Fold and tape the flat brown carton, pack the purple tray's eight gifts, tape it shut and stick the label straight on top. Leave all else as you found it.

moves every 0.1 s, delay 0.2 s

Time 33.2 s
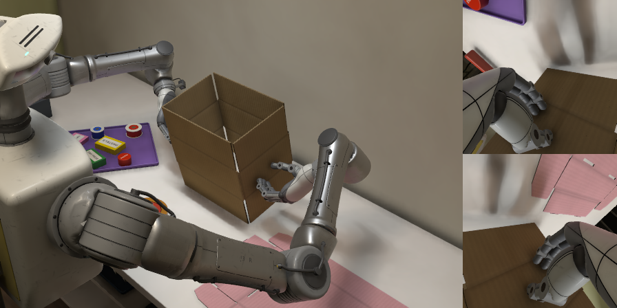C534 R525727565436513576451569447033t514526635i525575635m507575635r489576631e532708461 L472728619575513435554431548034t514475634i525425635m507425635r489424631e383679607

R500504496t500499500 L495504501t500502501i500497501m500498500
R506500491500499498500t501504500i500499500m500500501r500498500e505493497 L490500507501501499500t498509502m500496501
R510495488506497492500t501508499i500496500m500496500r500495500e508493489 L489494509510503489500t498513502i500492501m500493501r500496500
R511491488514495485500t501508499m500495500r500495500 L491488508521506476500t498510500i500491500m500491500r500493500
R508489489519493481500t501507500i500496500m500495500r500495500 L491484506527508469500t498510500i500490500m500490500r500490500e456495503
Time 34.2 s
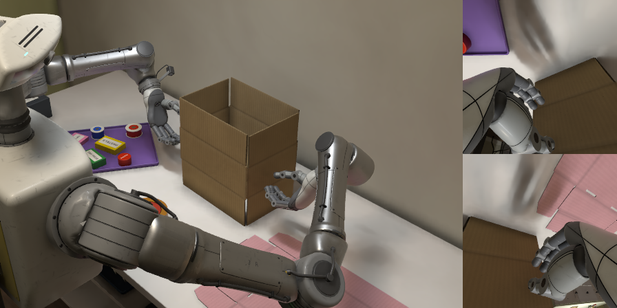C534 R530725558430514570484592465015t516536634i525567635m507567635r489568631e536707449 L465723624570507429512401503063t512489634i525409635m507409635r489408631e359679607

R498482496520493481500t498490503i501504502m500503501 L499474503532509472500t498511499i500489500m500489500r500489500
R498482497520492482500i500502501 L502466503535509476500t498511499i500493501m500489500r500491500e481494497
R498482497519492482500 L506460501536509478500t499509499i500494500m500491500r500492500
R498482497519493481500 L508459498536509479500t499506499i500494499m500494500r500494500
R497483497520493481500 L508460497536508479500
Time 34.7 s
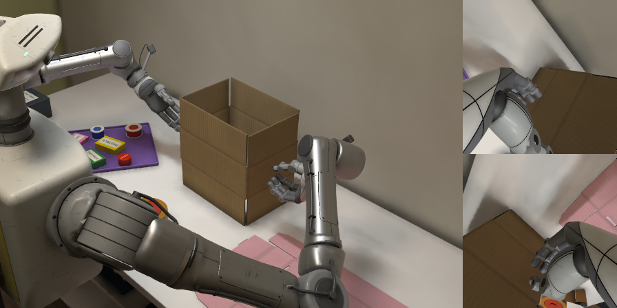C534 R529716557425515565520598501015t516535634i525567635m507567635r489568631e536709440 L465711627562517423461422452098t509506634i525393636m507392636r489392631e346679605

R497483497520493481500 L507460496537508479500
R498482497520493482500 L508463495536509479500
R498481497520492482500 L510467493536510479500
R498483497520492482500 L510478492533514479500
R498483497520493481500 L509489492530520479500
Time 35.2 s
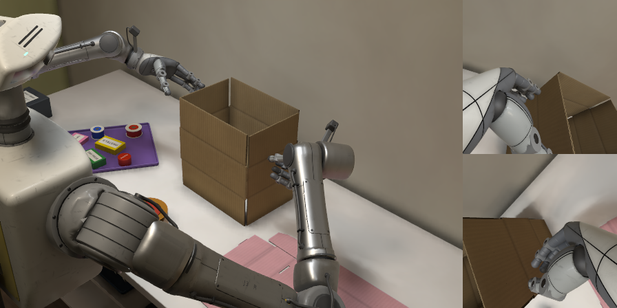C534 R528706556423520560551575541016t516534634i525567635m507567635r489568631e535712434 L470690626561545435430493429104t509510633i525387635m507387636r489387631e341680603

R498482497520493481500 L509496493528523479500
R497482497520493482500 L509498491528524479500
R497483497520493482500 L509499489529524479500
R496485498520493482500 L509499488530524479500
R493489502520492481500 L510499488530525479500
